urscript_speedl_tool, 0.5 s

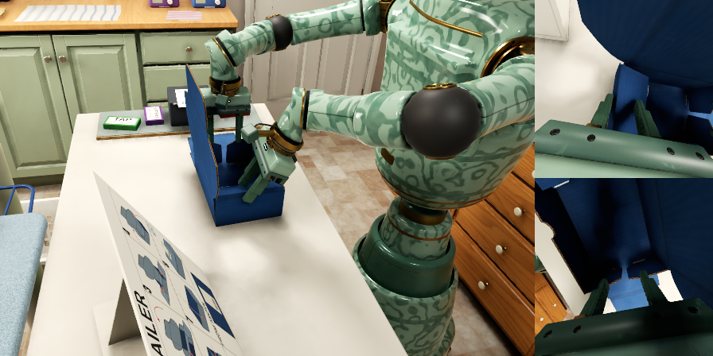R -73 523 919, 0 100 0, -97 0 -23, 54. L -12 527 720, -49 87 0, -25 -14 96, 37. Base. Camera 606, 3 57 82, 100 -6 0

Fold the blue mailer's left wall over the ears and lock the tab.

speedl(in_tool([0.000, 0.000, 0.000, 0.00, 0.00, 0.00]), a=5) # right
rq_move(129) # right
speedl(in_tool([-0.035, -0.001, 0.062, 0.26, 0.00, -0.01]), a=5) # left
rq_move(178) # left
set_base([0.000, 0.000, 0.000])
